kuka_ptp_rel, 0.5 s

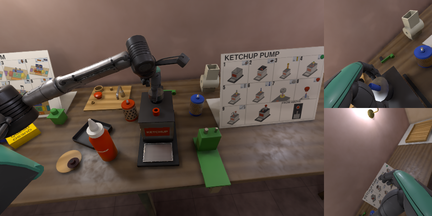R joints 81 72 -12 115 91 -90 109, 421 -265 584, 45 82 -37, 79 -55 -26, 96, tips 15 -12 123, 21 106 124, 4 106 125, -13 107 122, -28 104 102. L joints 63 57 -55 119 42 -92 69, 512 228 174, -1 0 -100, -94 -34 1, 55, tips 15 -11 124, 24 -81 126, 6 -81 126, -10 -40 66, -21 -39 60. Torso joints 262. Base. Head 22 39. Camera 125 32 519, 65 29 -70, 37 -93 -4

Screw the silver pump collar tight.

R: PTP_REL {A1 -0.23, A2 0.13, A3 0.13, A4 -0.07, A5 0.08, A6 0.13, A7 -0.13}
L: PTP_REL {A1 -3.19, A2 8.64, A3 4.12, A4 -4.87, A5 25.42, A6 25.52, A7 -49.63}
L: GRIP(35.4)
L: SET_thumb({thumb_x 3.0, thumb_y -32.1, thumb_z -8.5})
L: SET_index({index_x -1.8, index_y 16.3, index_z -3.0})
L: SET_middle({middle_x -0.2, middle_y 15.9, middle_z -5.0})
L: SET_ring({ring_x 0.1, ring_y -0.3, ring_z -2.5})
L: SET_little({little_x 0.4, little_y -0.1, little_z -2.0})
